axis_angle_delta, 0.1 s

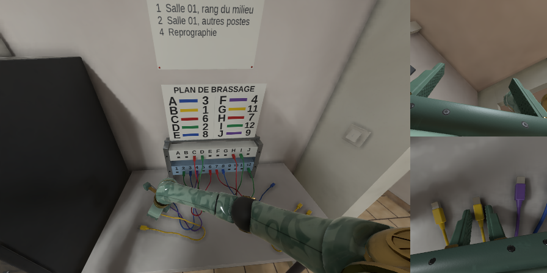R 542 25 837, 29 36 -89, 78 -63 0, 24. L 219 349 1301, 0 -14 99, -90 -44 -6, 110. Base. Head -25 32. Camera 125 -38 1467, 77 -36 -53, -42 -91 0

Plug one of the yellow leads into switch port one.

right position: 0.0 -0.1 0.0; gripper: 0.0
left position: 0.0 0.0 0.0
base: 0.0 0.0 0.0
